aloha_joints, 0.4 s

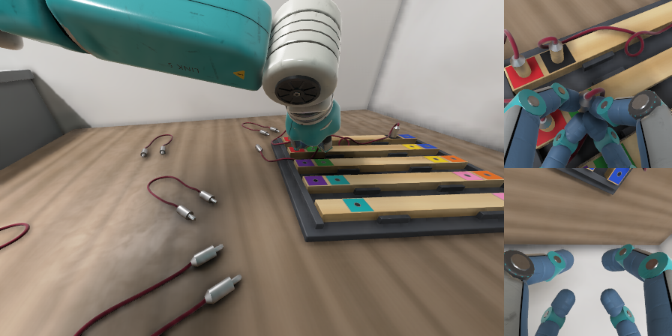R joints 42 95 -25 123 71 -82 59, 461 -457 207, 51 -23 -83, 81 -20 55, 35, tips 0 -24 123, 24 0 123, 0 24 123, -24 0 123. L joints 85 10 -84 87 -149 61 40, 501 -150 57, 63 -41 -65, 9 -80 59, 2, tips 0 10 120, 15 0 121, 0 -6 117, -2 0 116. Torso joints 365. Base. Head -3 32. Camera 168 -5 198, 85 -4 -52, -5 -100 0
[1.476, 0.179, -1.469, 1.516, -2.602, 1.065, 0.703, 0.02, 0.000, 0.010, 0.120, 0.015, 0.000, 0.121, 0.000, -0.006, 0.117, -0.002, 0.000, 0.116, 0.728, 1.650, -0.441, 2.140, 1.240, -1.433, 1.029, 0.28, 0.000, -0.024, 0.123, 0.024, 0.000, 0.123, 0.000, 0.024, 0.123, -0.024, 0.000, 0.123, 0.365, 0.000, 0.000, 0.000, -0.052, 0.550]

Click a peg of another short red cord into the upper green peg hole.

[1.522, 0.246, -1.449, 1.685, -2.532, 1.167, 0.738, 0.00, 0.000, -0.010, 0.105, -0.019, 0.000, 0.093, 0.000, 0.018, 0.097, 0.018, 0.000, 0.097, 0.728, 1.650, -0.442, 2.140, 1.240, -1.432, 1.029, 0.27, 0.000, -0.025, 0.123, 0.024, 0.000, 0.123, 0.000, 0.025, 0.123, -0.024, 0.000, 0.123, 0.365, 0.000, 0.000, 0.000, -0.053, 0.550]
